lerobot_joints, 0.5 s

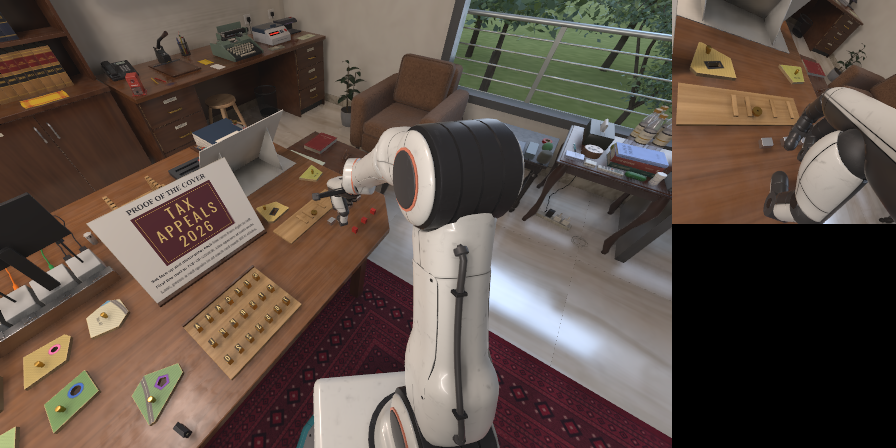R joints -5 24 109 11 13 -22, 689 91 128, -1 0 -100, 98 18 -1, 19, tips 24 38 155, 24 95 156, 9 62 106, -14 57 94, -31 55 85. Torso joints 504. Base. Camera 21 151 808, 68 -5 -73, -8 -100 0
{"j1.pos": -5.3, "j2.pos": 23.7, "j3.pos": 109.0, "j4.pos": 11.5, "j5.pos": 13.3, "j6.pos": -22.0, "grip.pos": 14, "thumb_x.pos": 23.7, "thumb_y.pos": 38.1, "thumb_z.pos": 155.1, "index_x.pos": 24.0, "index_y.pos": 95.1, "index_z.pos": 156.2, "middle_x.pos": 9.2, "middle_y.pos": 61.7, "middle_z.pos": 105.6, "ring_x.pos": -14.3, "ring_y.pos": 56.9, "ring_z.pos": 93.6, "little_x.pos": -30.6, "little_y.pos": 55.0, "little_z.pos": 84.5, "t1.pos": 503.8, "forward.pos": 0.0, "left.pos": 0.0, "turn_left.pos": 0.0}

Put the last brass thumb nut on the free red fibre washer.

{"j1.pos": -4.7, "j2.pos": 40.0, "j3.pos": 90.3, "j4.pos": 39.5, "j5.pos": 24.4, "j6.pos": -69.6, "grip.pos": 14, "thumb_x.pos": 23.7, "thumb_y.pos": 38.1, "thumb_z.pos": 155.1, "index_x.pos": 23.9, "index_y.pos": 95.0, "index_z.pos": 156.1, "middle_x.pos": 9.2, "middle_y.pos": 61.7, "middle_z.pos": 105.8, "ring_x.pos": -14.4, "ring_y.pos": 57.1, "ring_z.pos": 93.8, "little_x.pos": -30.3, "little_y.pos": 54.9, "little_z.pos": 84.5, "t1.pos": 503.8, "forward.pos": 0.2, "left.pos": 0.0, "turn_left.pos": 0.0}
